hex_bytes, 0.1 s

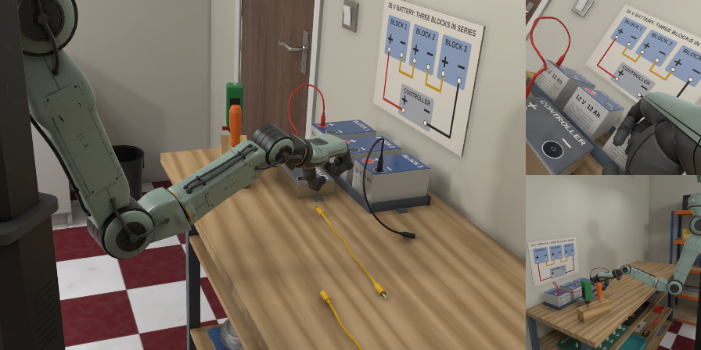R 182 614 1386, 33 87 36, 66 -48 57, 13, tips 22 33 129, 23 79 130, 8 52 90, -14 48 79. Base. Camera 1530, 2 40 91, 100 -4 0

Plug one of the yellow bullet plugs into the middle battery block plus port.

7BB7A17FF8628408CAE17800800800800800800800800800800800800800800800
